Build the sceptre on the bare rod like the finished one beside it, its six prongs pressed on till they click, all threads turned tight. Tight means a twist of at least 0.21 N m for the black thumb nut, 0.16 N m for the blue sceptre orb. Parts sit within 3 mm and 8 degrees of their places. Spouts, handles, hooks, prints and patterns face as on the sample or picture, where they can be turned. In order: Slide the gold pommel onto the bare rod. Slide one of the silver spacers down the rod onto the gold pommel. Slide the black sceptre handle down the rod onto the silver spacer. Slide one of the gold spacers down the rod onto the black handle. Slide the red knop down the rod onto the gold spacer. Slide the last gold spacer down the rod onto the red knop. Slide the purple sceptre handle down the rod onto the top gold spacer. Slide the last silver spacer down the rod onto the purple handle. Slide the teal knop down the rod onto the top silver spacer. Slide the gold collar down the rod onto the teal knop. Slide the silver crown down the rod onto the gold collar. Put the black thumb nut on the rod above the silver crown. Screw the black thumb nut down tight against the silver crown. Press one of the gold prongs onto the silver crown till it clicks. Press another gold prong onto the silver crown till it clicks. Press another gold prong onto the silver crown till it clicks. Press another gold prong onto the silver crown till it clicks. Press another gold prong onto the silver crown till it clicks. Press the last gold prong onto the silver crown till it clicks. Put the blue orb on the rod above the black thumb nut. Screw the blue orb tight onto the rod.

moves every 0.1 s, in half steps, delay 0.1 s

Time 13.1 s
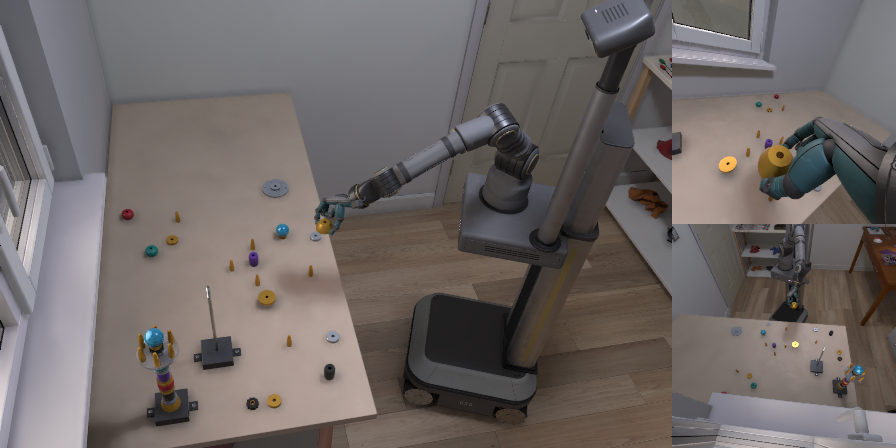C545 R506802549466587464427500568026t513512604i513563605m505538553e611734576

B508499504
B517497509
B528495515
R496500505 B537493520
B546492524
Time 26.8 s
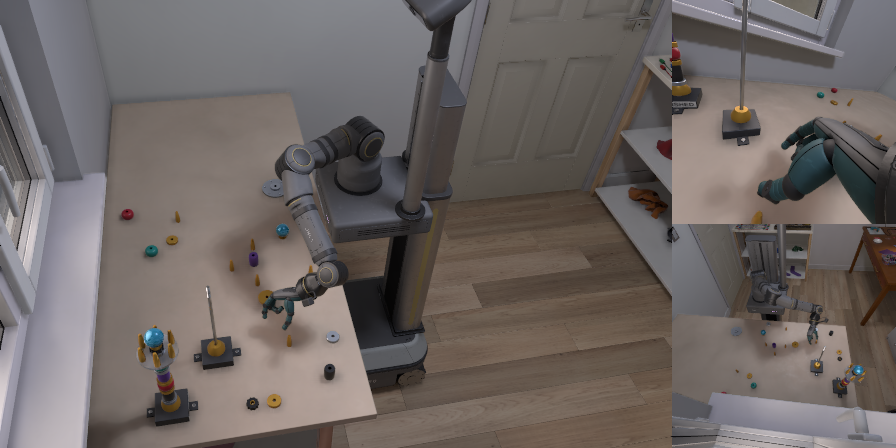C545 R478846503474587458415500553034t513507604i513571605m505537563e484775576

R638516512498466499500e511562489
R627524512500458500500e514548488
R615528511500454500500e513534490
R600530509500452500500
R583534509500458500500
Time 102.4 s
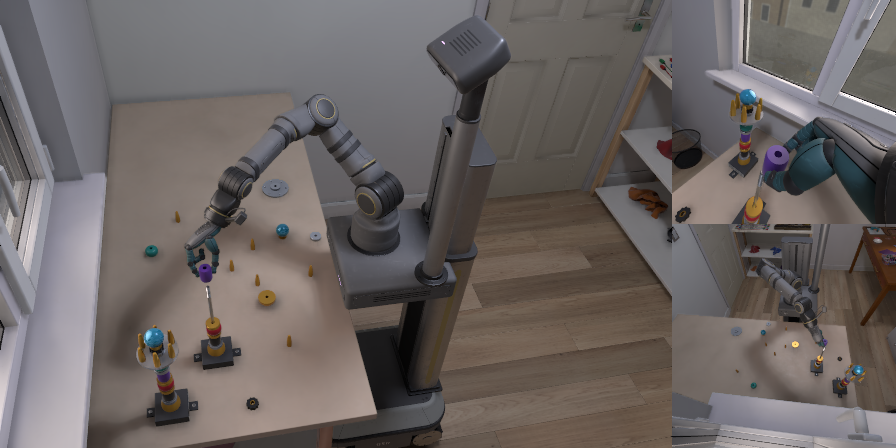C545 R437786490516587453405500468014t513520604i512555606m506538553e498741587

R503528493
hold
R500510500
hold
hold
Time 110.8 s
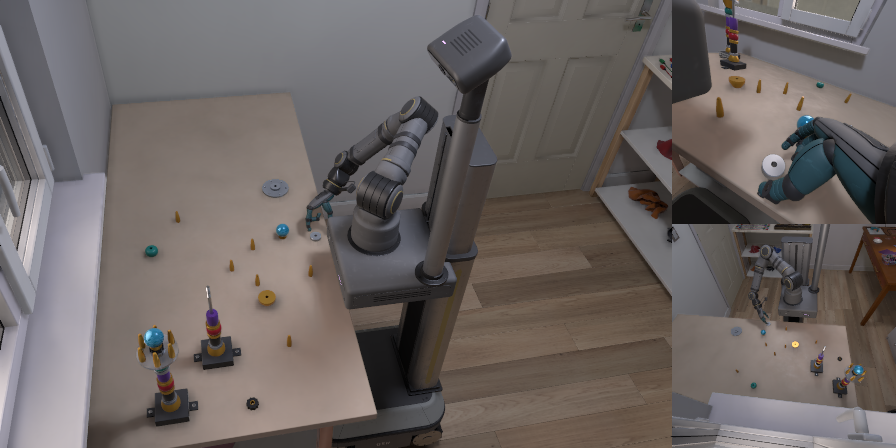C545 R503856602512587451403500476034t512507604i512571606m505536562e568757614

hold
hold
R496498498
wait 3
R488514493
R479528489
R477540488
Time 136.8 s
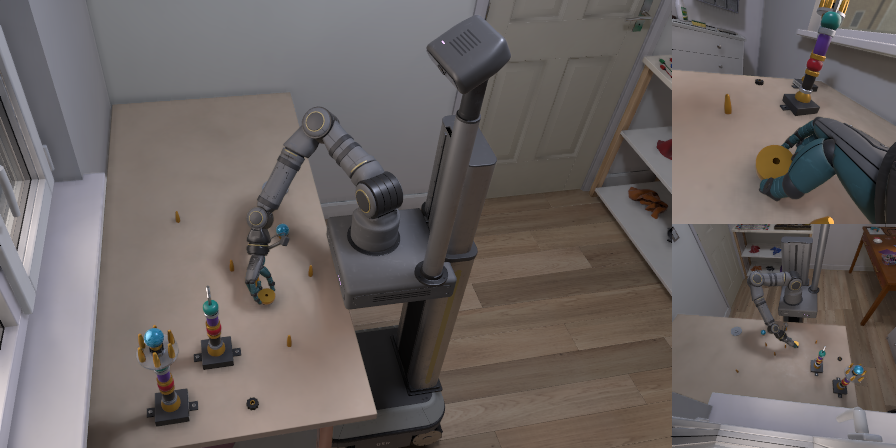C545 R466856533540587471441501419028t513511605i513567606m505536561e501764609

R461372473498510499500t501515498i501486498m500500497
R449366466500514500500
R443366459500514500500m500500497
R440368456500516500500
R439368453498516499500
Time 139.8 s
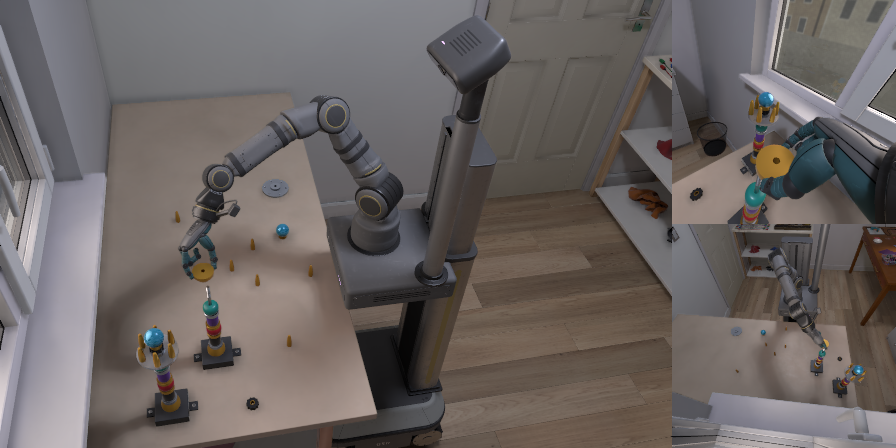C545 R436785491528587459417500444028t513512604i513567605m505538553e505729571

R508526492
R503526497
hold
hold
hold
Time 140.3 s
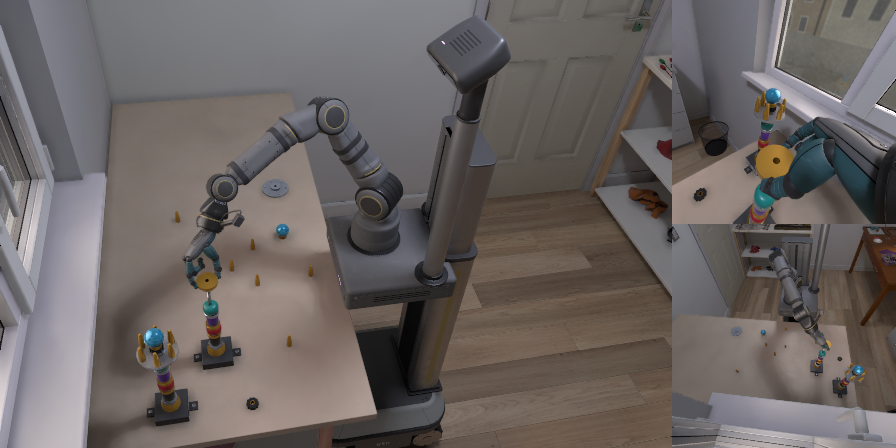C545 R437790488528587459417500444028t513512604i513567605m505538553e504729571

hold
hold
R499522502
R499544502
R499554502
R499548502
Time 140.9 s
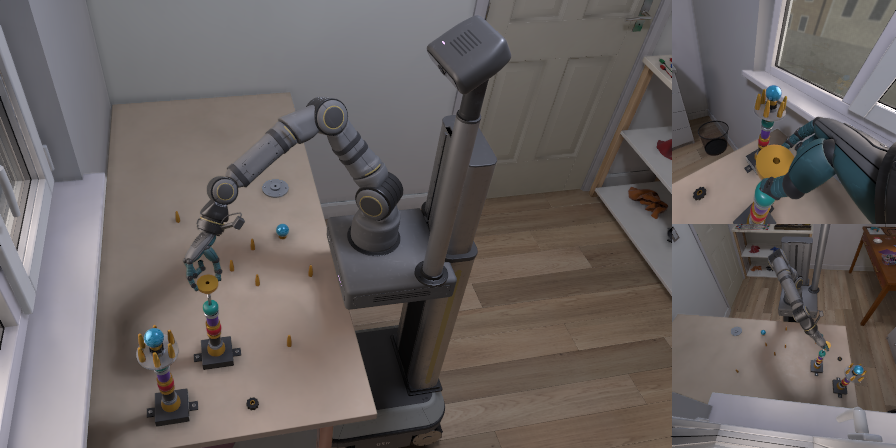C545 R437794488528587459417500444028t513512604i513567605m505538553e502731571

R498532499
R498518499
R496508498
hold
hold
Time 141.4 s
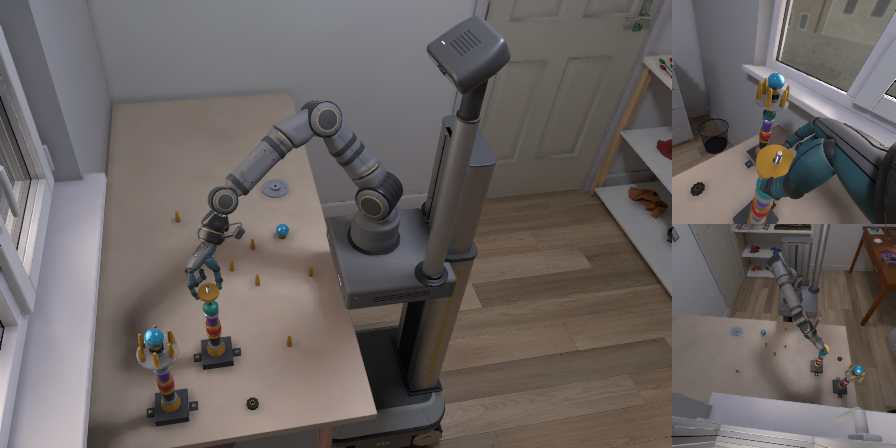C545 R437799488528587459417500444028t513512604i513566605m505538553e500732572

hold
R499514502
R499528502
R499536502
R500532500t501512499i501490499
R500522500t500504500i500496500
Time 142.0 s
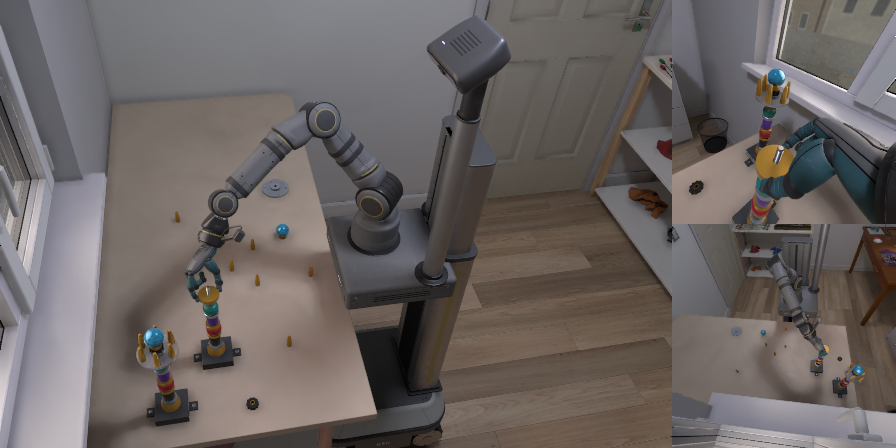C545 R437803488528587459417500444028t513511605i513566605m505538553e498734572

Rt500499500i500501500
Rt500499500i500501500
Rt500498500i500502500
Rt500498500i500502500
Rt500495500i500506500m500500501
Rt500494500i500507500m500499505
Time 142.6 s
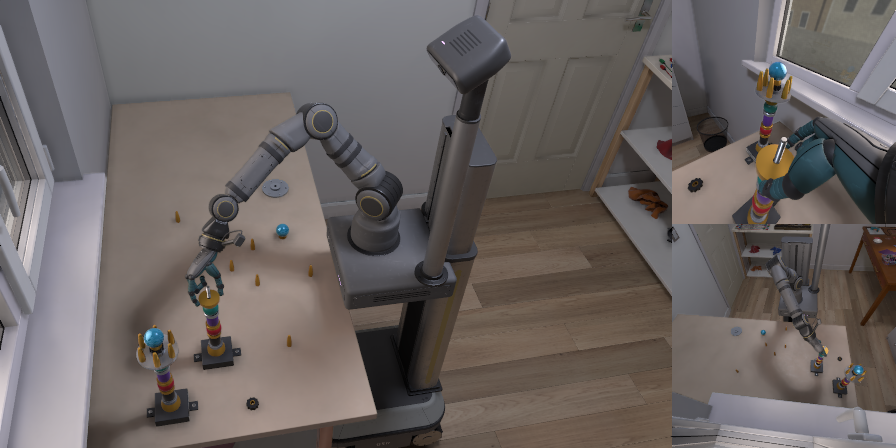C545 R437805488528587459417500444032t513508605i512569606m505538553e498734572

Rm500500505
R498498504m500500505
R492494514m500500505
R482490527
R476488536m500500503
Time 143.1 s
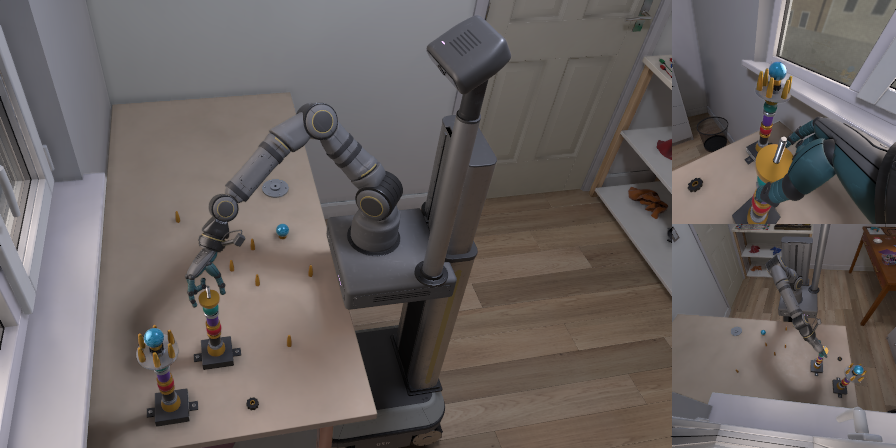C545 R437805488528587459417500444041t513503605i512576606m505537559e498734572

R476488536
R483490525m500500501
hold
hold
hold
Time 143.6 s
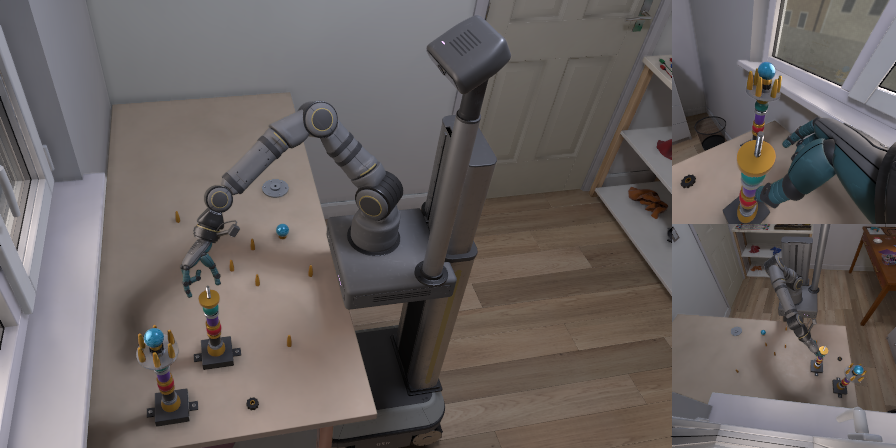C545 R433803494528587459417500444041t513502605i512576606m505537562e498735575

R499500502
hold
Ri500501500
Rt500497500i500504500
Rt500493500i500508500
Rt500489499i501511498
Rt500490498i501509498
Rt500494499
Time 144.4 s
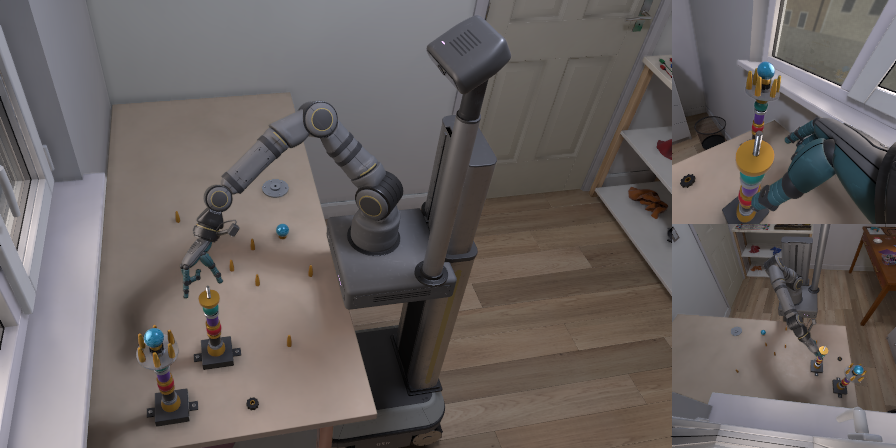C545 R433803494528587459417500444055t513494604i513586605m505537562e498735575

Ri500503499
hold
hold
R506508533500508500500t500508500i500495501
R512518566502516501500t500512497i500490499
R519530605504524502500t500515491i500489495
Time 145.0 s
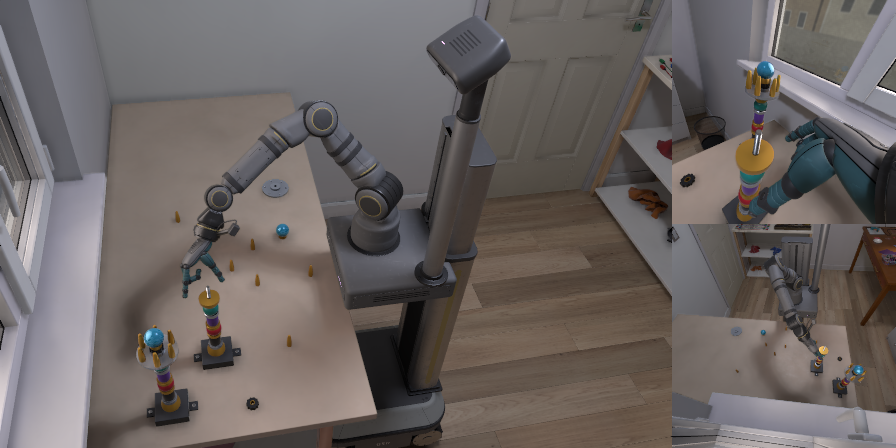C545 R434804497526587458415500447050t513497603i513583605m505537562e500734577

R522536628506530502500t500513487i500488488
R525542643507534503500t500508490i500489488
R527544650507534503500t500502499i500498500
R528546650508534501500t500499500i500501499
R527546650508536501500t500500499i500501499
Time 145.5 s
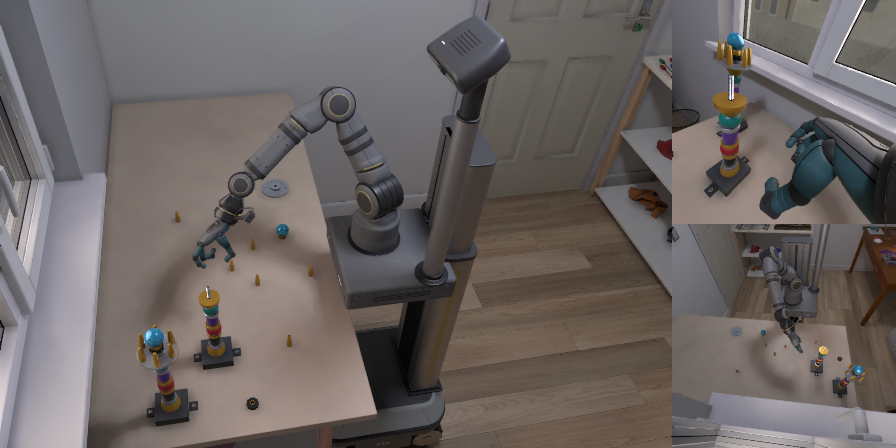C545 R438812524515589457406500466032t513509594i513571596m505537562e513730588

R527544648508536501500t500504498i500495496m500500499
R527544648508536501500t500502498i500500498m500500501
R529544649508536501500t499500500i500501500m500500501
R529546649509536499500t500502500i500498500m500500499
R529546649509536499500t500501499i500501500m500500499
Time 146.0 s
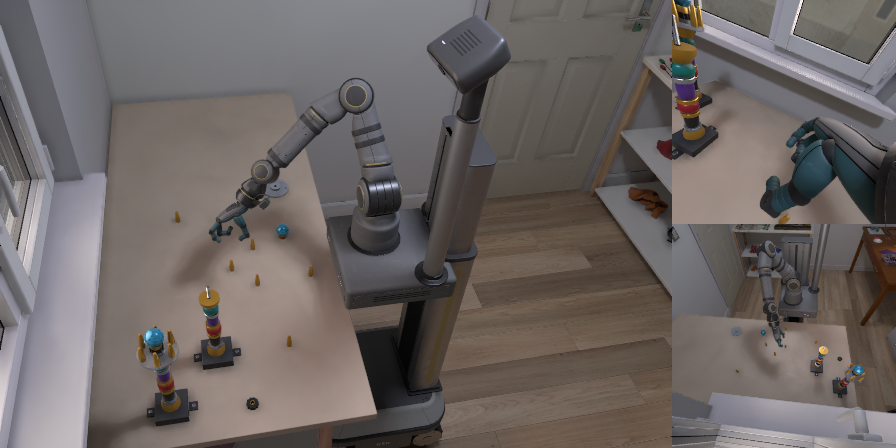C545 R443820550505591459401500487030t513511591i513570593m505537563e523730596

R530546647509536499500t500504498i500497499
R532546648509536499500t500499499i500500498m500500501
R532544648509536499500t500501500i500499500
R534546646509536499500t500498500i500500499
R534544646510536498500
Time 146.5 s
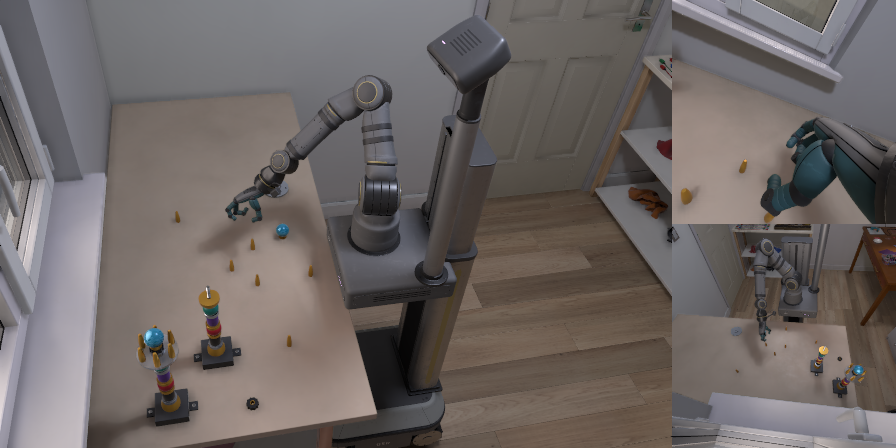C545 R450830581495593464401500514027t513512590i513568592m505537563e535734604

R535546645508536497500
R534546646508536497500
R533546646507534499500
R534548646507534499500
R535548645505532498500
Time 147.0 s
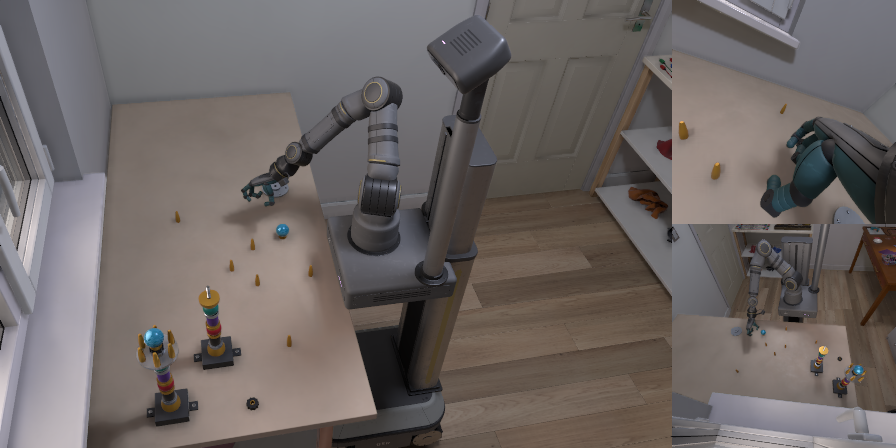C545 R456838607489595470406500534028t513511590i513567591m505537563e541738608

R533548644505532498500
R533550644503532497500
R531550643505532498500
R530554640503530497500
R530556632503528497500
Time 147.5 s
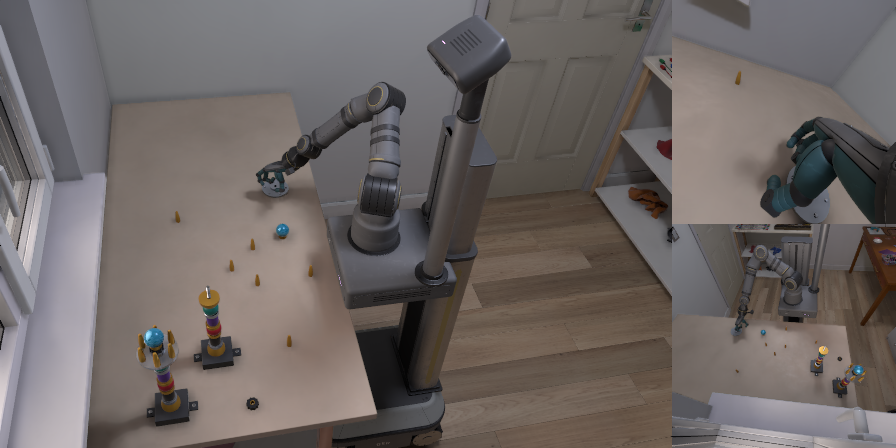C545 R462847635484595475416500554028t513511590i513567591m505537563e544747615

R523556605503522497500
R518552577503516497500
R508538542
hold
hold
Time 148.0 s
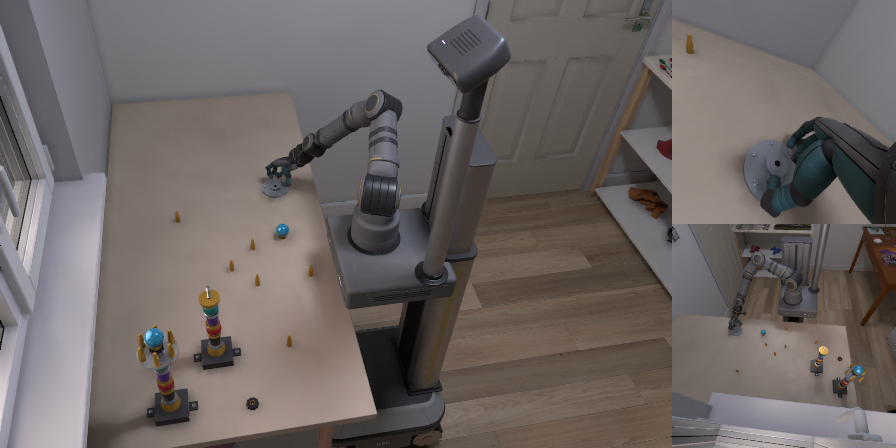C545 R466858653483596478423501564028t513511590i513567591m505537563e543757620

hold
hold
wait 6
R490512502
R484526508500498500500
R482540508
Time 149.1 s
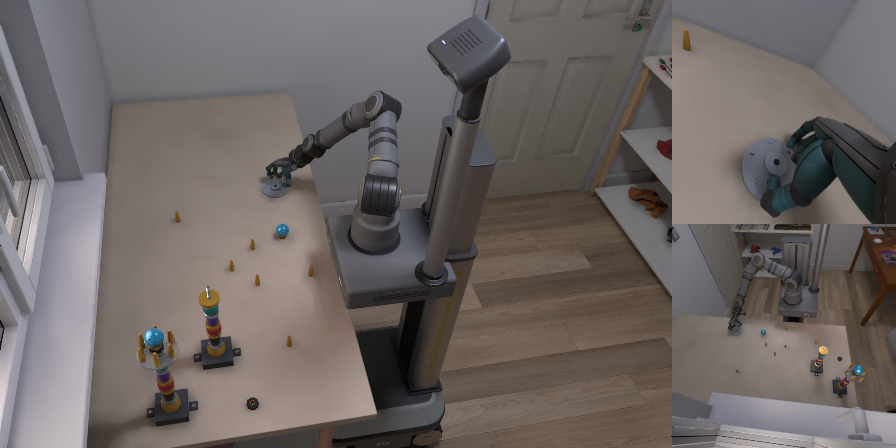C545 R466858653483596479423500564028t513511590i513567591m505537563e543758621

R486542507t500502500i500497500
R493532501t501505500i501495500
R497518501
Ri501495500
Rt500502500i500495500
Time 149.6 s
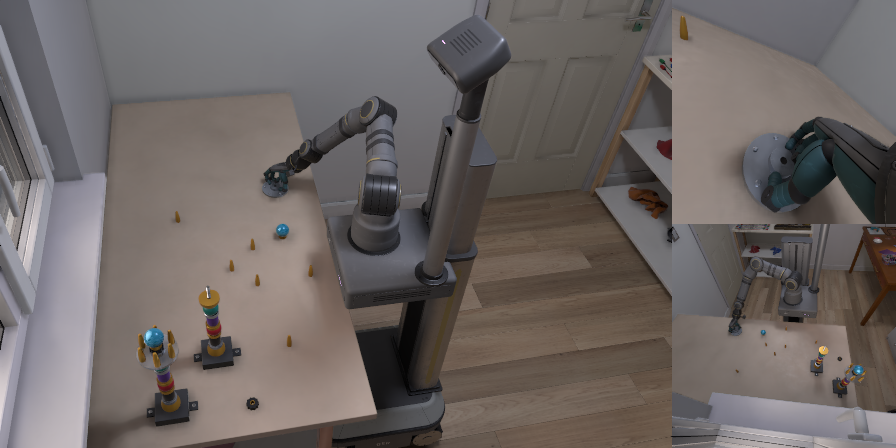C545 R464865655483596478423500563021t514516590i514562591m505537563e541764623

Ri500495500
Rt500501500i500496500
Rt500499500i500499500
Rt500502499i500498499m500500498
Rt500505499i501495498m500500497
Rt500506499
R498484495t500507499i501493498m500500497
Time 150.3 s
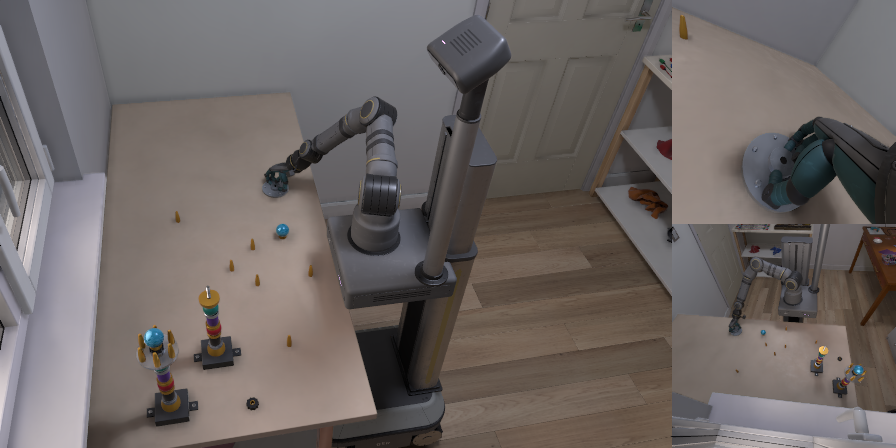C545 R464865655483596479423500563017t514518590i514558591m505537560e541764623

R495456487i501492498
R490432461t501507498m500500497
R482420428500498500500
R477424395m500500497
R471432373500494500500
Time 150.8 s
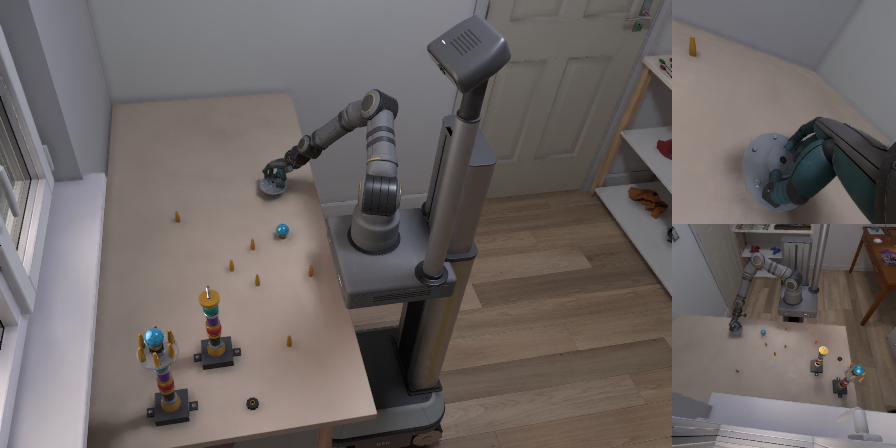C545 R462854646483596479422500563017t514518591i514558592m505537556e540752618

R468440363500492500500
R467446361500488500500m500500498
R464450357498484499500
R463450359498478499500
R462450358498474499500
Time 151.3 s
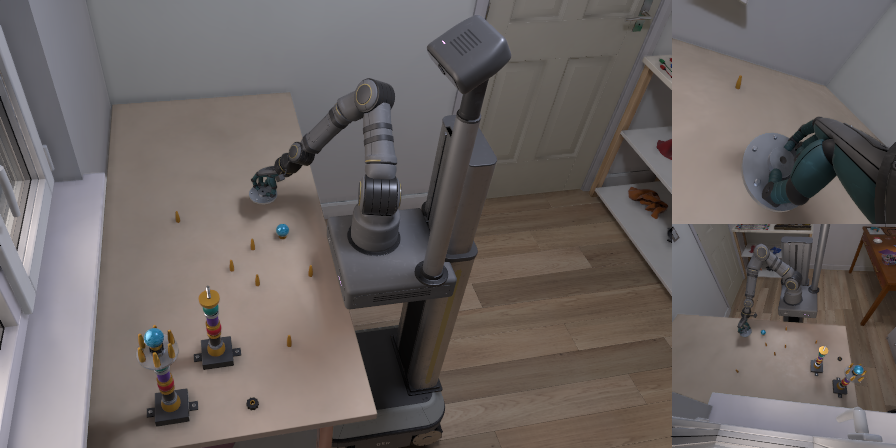C545 R456844622484596478418500558017t514518591i514558592m505537554e536740610

R463450359500470500500
R461450360500468500500
R461450360498464499500
R461450360498462499500
R461448360497458501500
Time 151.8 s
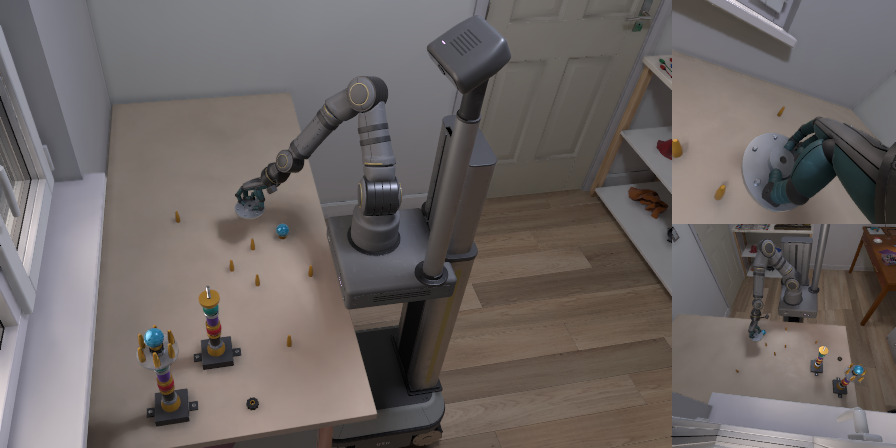C545 R448833592490596474407500538017t514518591i514558592m505537553e529729597

R461448360499456502500
R463446361499452502500
R464446362500450500500
R466444362498448499500
R467444367498448499500
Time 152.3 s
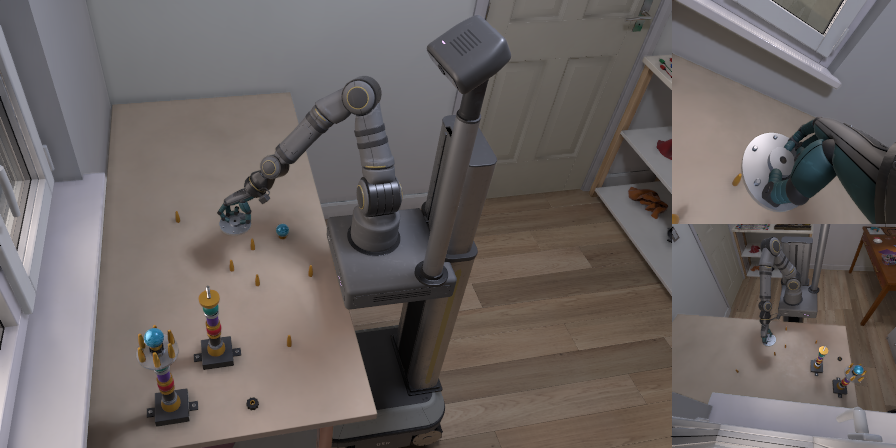C545 R441823565498596473400500507017t514518591i514558592m505537553e525725588

R470444370498448499500
R470446375500446500500
R471446377500446500500
R474446381500446500500
R475446383500448500500
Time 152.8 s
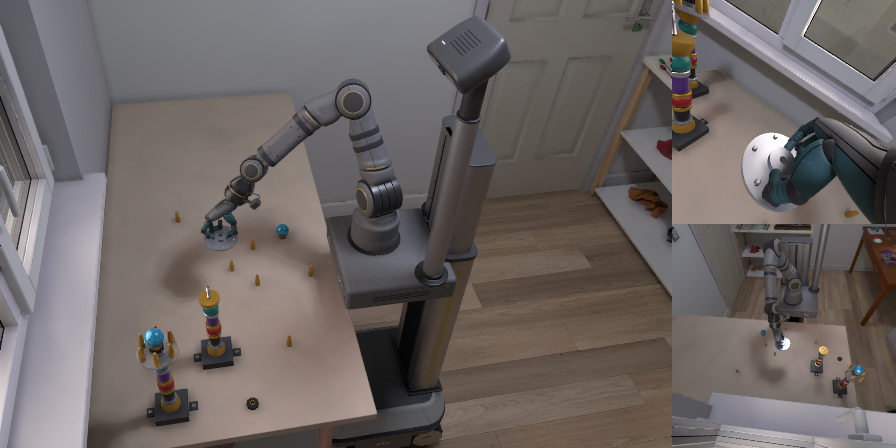C545 R435813541508596474404501471017t514518591i514558592m505537553e518726584

R476446386498448499500
R476446386497448501500
R477448389497446501500
R478448391499446502500
R479448394500448500500
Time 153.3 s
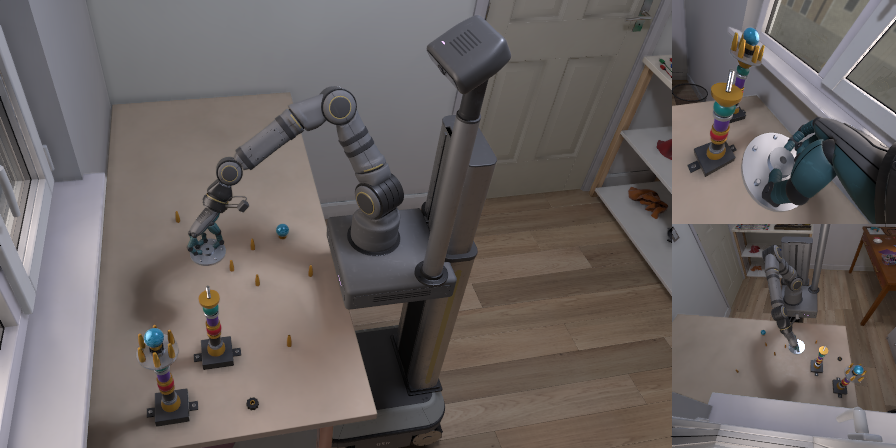C545 R431803521516596477418500443017t514518591i514558592m505537553e510729582

R480448392500448500500
R479448394500448500500
R480450396500448500500
R482456408500454500500
R488464426500464500500
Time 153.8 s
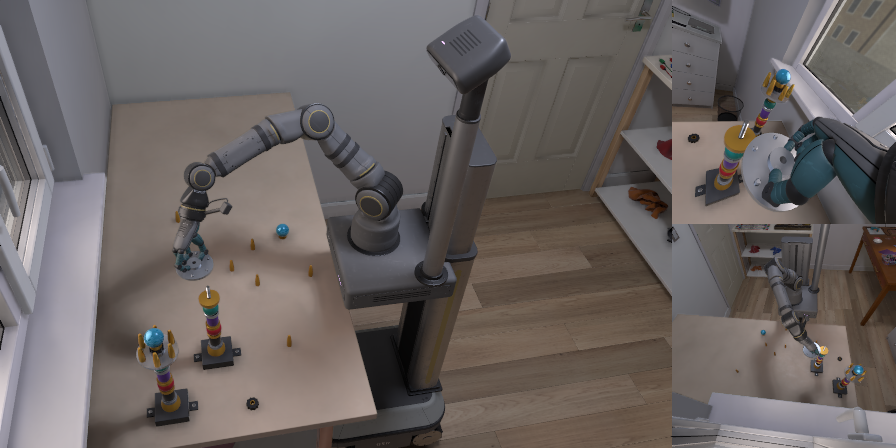C545 R428793501523596485443501418017t514518591i514558592m505537553e496737574

R491474449499476502500
R494486472499486502500
R498492488
hold
hold
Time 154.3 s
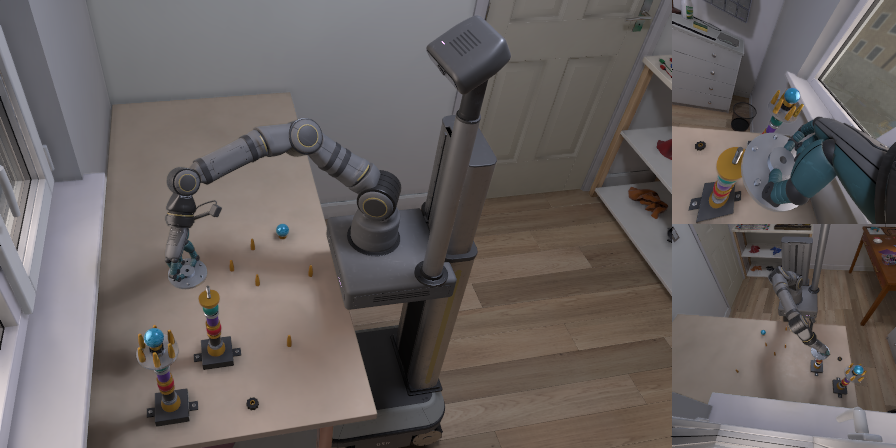C545 R426789492525596488456500410017t514518591i514558592m505537553e489743566

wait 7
Rt499506498m500501499
R501498503
hold
hold
R499498502
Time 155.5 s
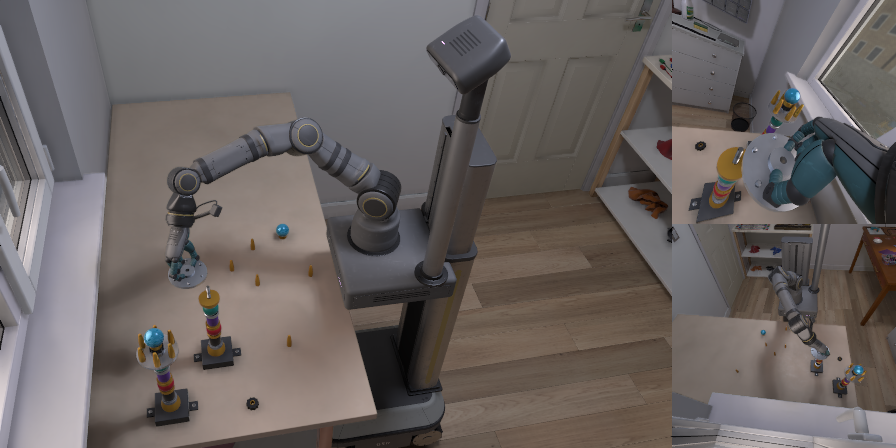C545 R426789492525596488456500410017t513518591i514558592m505538553e489743566

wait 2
R518500492
R537500485
R553500477500502500500
R558504474
R553512477
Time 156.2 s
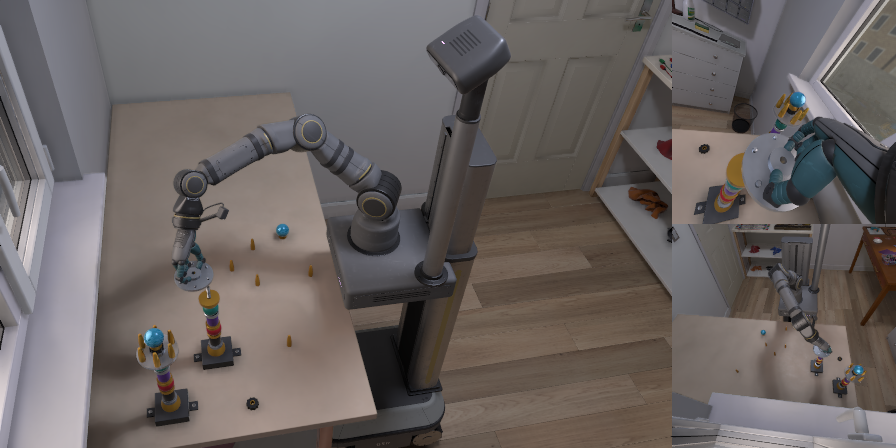C545 R431789490524596488455500411017t513518591i514558592m505538553e491740567

R542520483
R528528490
R513528495
R504520500
hold
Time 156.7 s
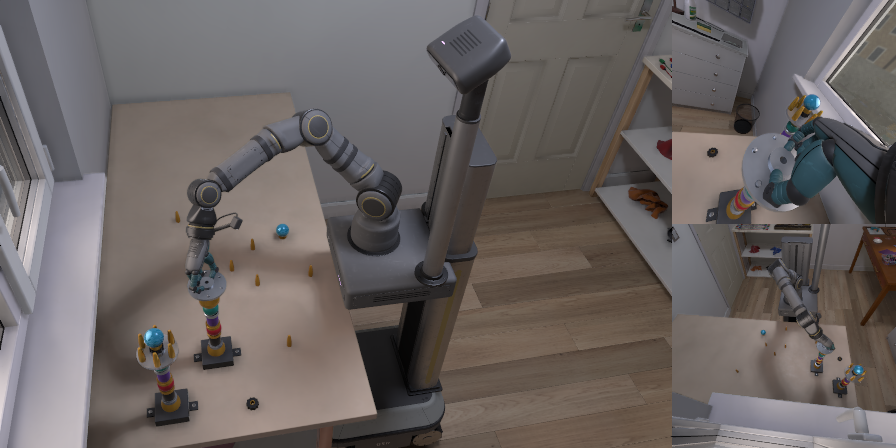C545 R438794487524596488455500411017t513518591i514558592m505538553e494737568

hold
R499500502
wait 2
R500522500
R502542501
R502554501
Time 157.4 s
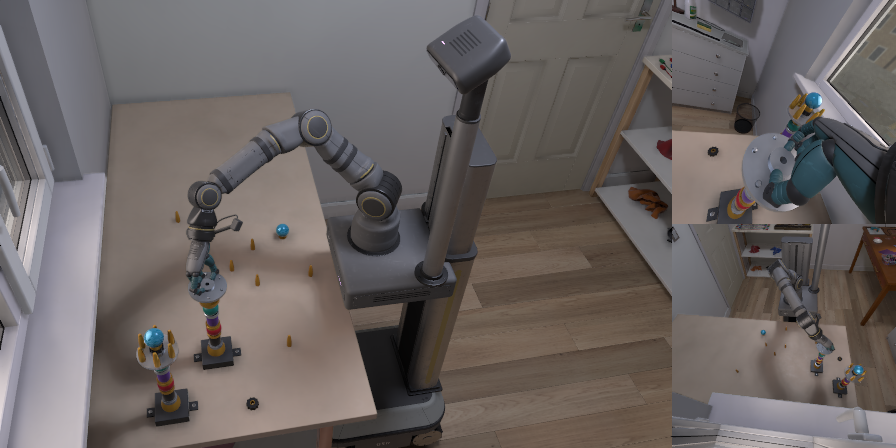C545 R438796487524596488455500411017t513518591i514558592m505538553e493738568

R502546501
R500530500
R498516499
hold
hold
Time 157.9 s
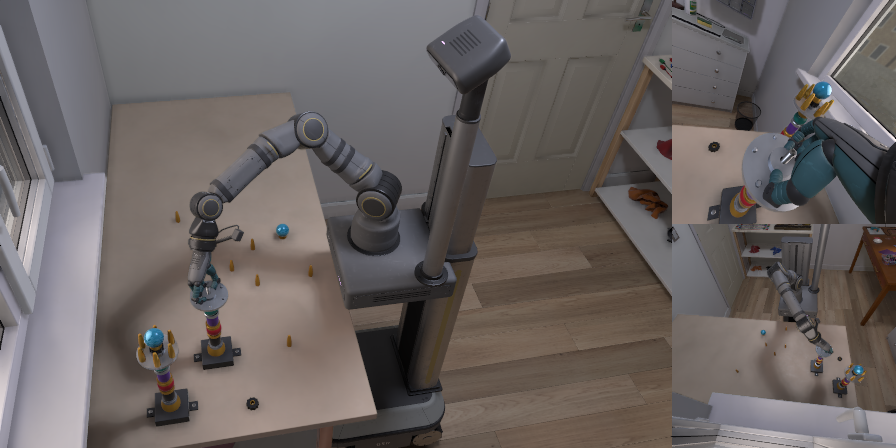C545 R438803487524596488455500411017t513518591i514558592m505538553e492740569

R498504499
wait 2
R498502499
R497498497
R499498497
R502498496
R504498500
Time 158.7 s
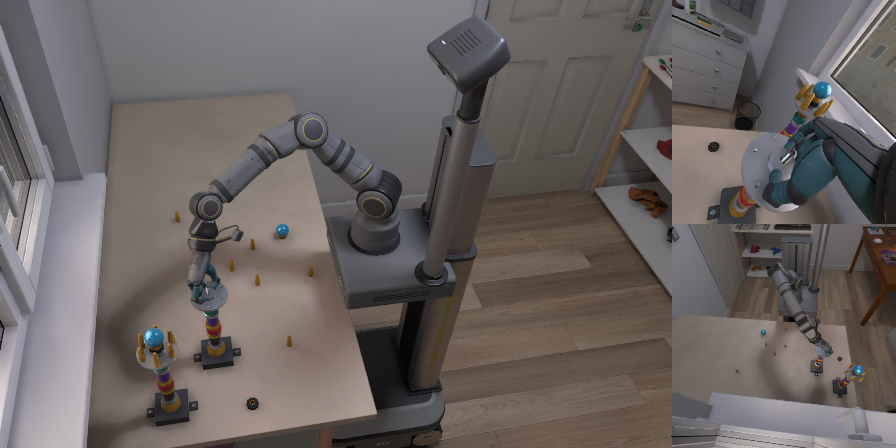C545 R438803487524596488455500411017t514518591i514558592m505538553e492740568

R504498502
R503498503
R500498504
R498500506
R494500504t502507498
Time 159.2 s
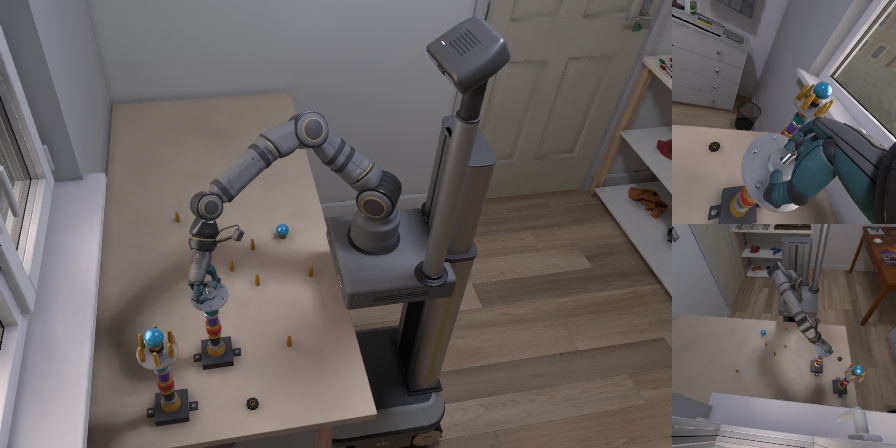C545 R438803487524596488455500411017t513518591i514558592m505538553e492739569

R493500501
R494498498
R497498497
R500498496
R501502498
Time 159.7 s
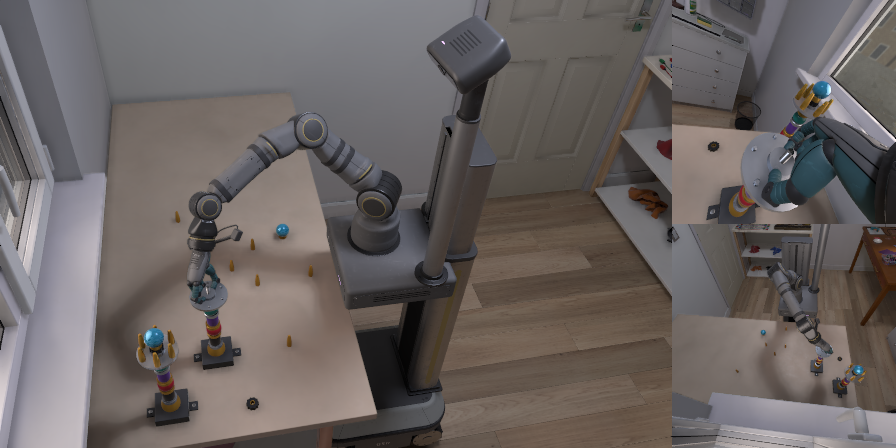C545 R438803487525596488455500411017t515518591i514558592m505538553e492740568

R503504499
R502504501
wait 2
Rt500505498i501494497
Rt500502499i500498499
Rt500499500i500501500
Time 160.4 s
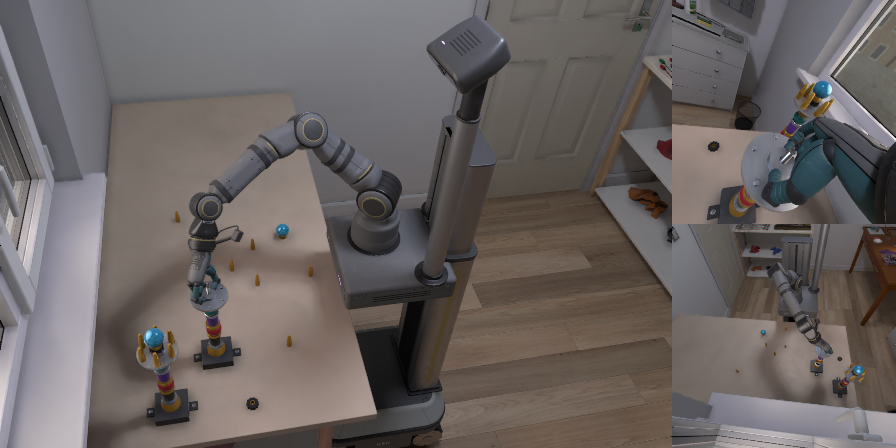C545 R438803487524596488455500411017t515518591i514558592m505538553e492740568

Rt500498500
Rt500497500i500502500
Rt500497500i500502500
Rt499494500i499507500m500500501
Rt497491501i499509500m500499505
Rt496492500i499508499
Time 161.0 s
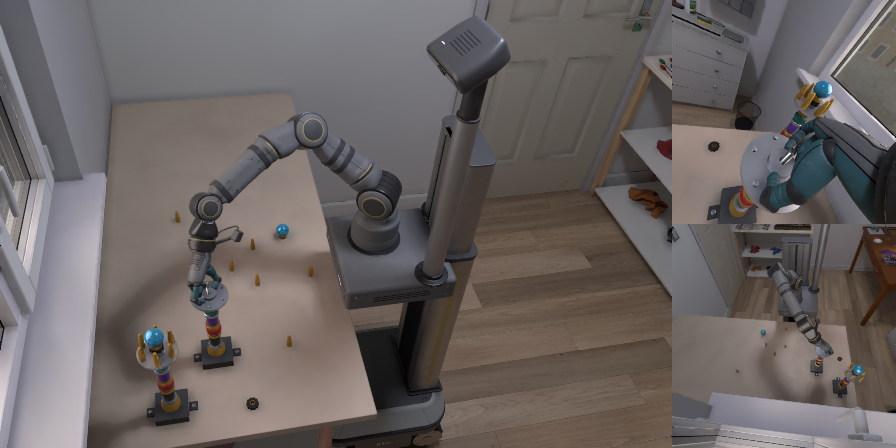C545 R438803487524596488455500411027t514511591i513565592m505537554e492740568

Rt496494500i499506500m500500505
Rt498496499i499503500m500500505
R499500502i500499500m500500504
R496482505t500501499m500500503
R491460507t501505500i500496500
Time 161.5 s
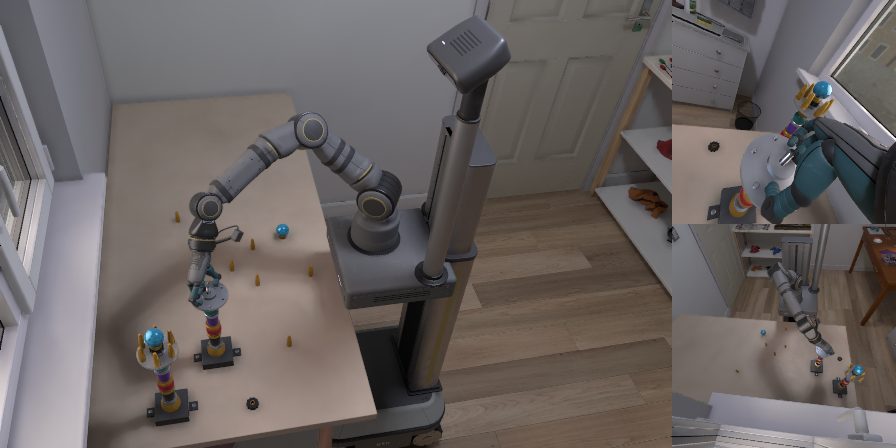C545 R438803487524596488455501411035t511506591i513570591m505537561e492740568

R486442507t502504499i500499500
R486440507
R490456504t501501500
hold
hold
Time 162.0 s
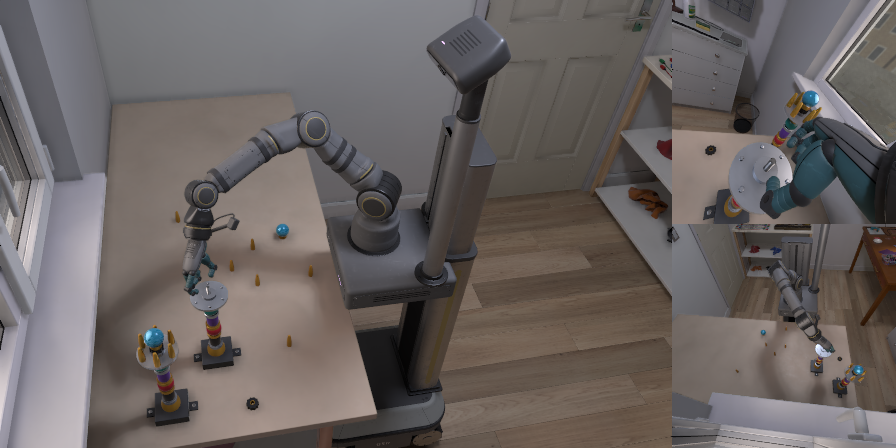C545 R436794488524596488455500411029t513510591i513568591m505537562e493738568

R499496502
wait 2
Ri500501501m500500501
Rt501497505i501505507m499501506
Rt501490511i502515511m499506525
Rt501484512i504517511m499529540
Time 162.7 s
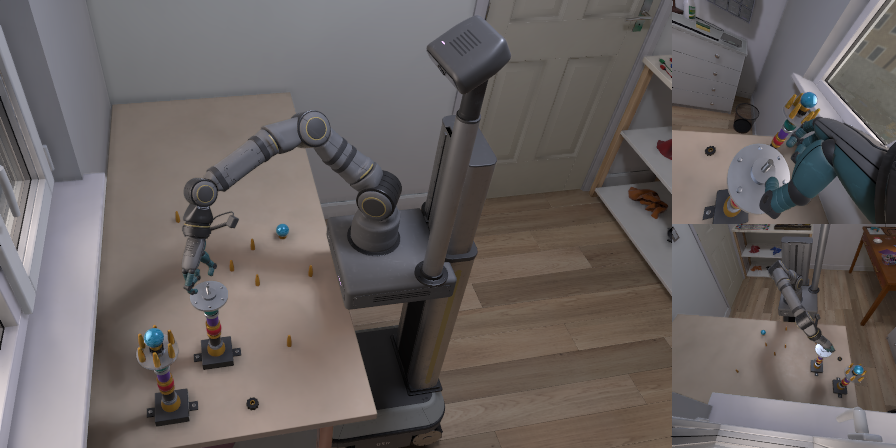C545 R436793488524596488455500411033t513509594i513572596m505537566e493738568

Rt499483507i506514505m501546534
Rt501489502i505504502m501541518
Rt499495499i503500500m501524503
Rm500513500
hold
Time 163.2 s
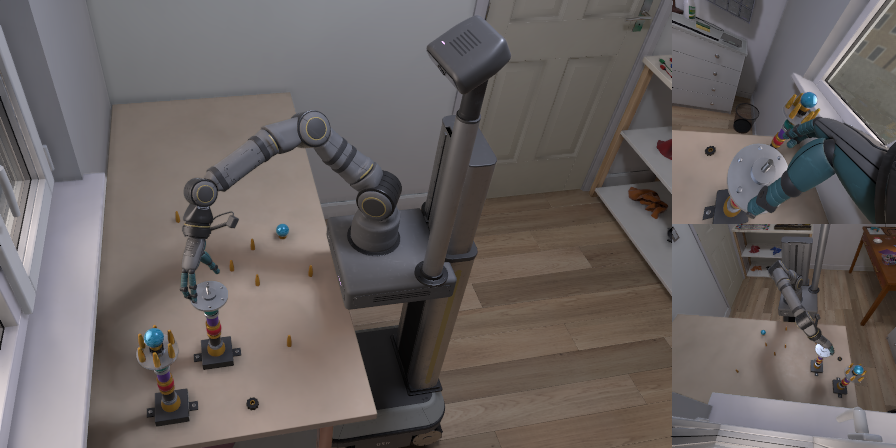C545 R436793488524596488455500411080t514490603i519588605m505584606e493738568

hold
hold
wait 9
R530494486500496504500t500505501i500497501m500499499
R562492472503492508500t500513501i500489501m500493499
R597502449506486516500t500517502i500485501m500489500
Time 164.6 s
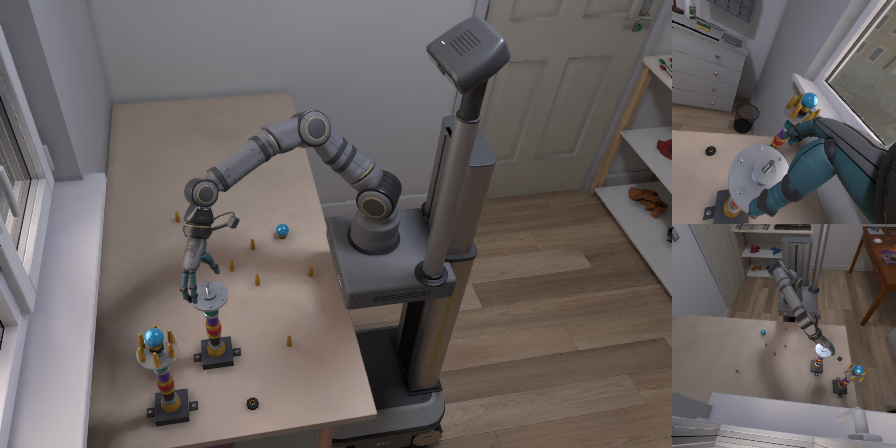C545 R439793486523597489456500410078t513495604i520584605m505587605e495736568

R611522436509484519500t500515501i500488500m500488500
R605556425510482522500t500506500i500490500m500488500
R590588425509484521500t500504500i500496500m500489500
R569614427507486520500t500503500i500496500m500495500
R554628432505488519500t500501500i501500500m501500500
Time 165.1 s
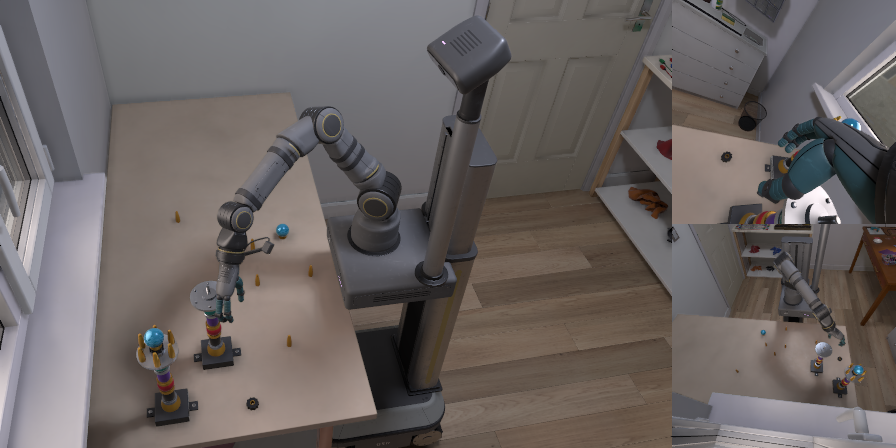C545 R457804473511599497466501406048t513509605i519570605m505570605e500731560

R543636438504488517500t500505500i500497500m500499500
R535640441505488515500t500501500i500499500m500498500
R529644445504488512500t500502500i500498500
R524646447502488510500t500499500i501500500
R517646453501488507500i501500500
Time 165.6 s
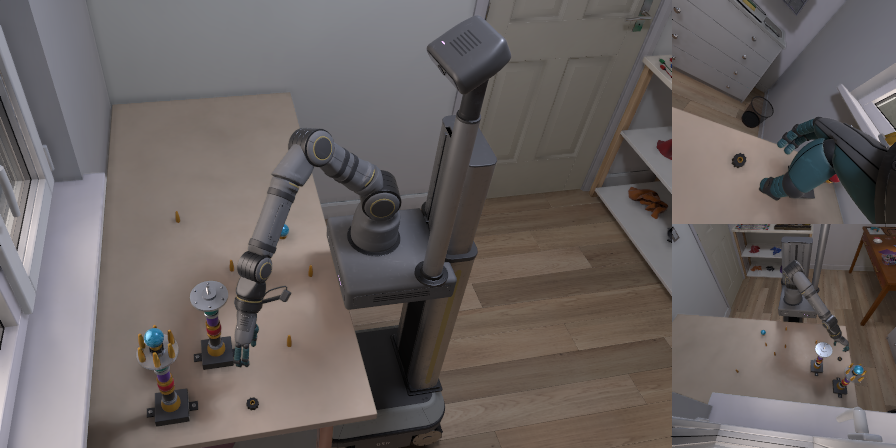C545 R463828462502600500473501404044t513511605i520568605m505569605e495736548

R511642457500488504500i500501500
R504622469499488502500i499500500
R502596479
R499560491
hold
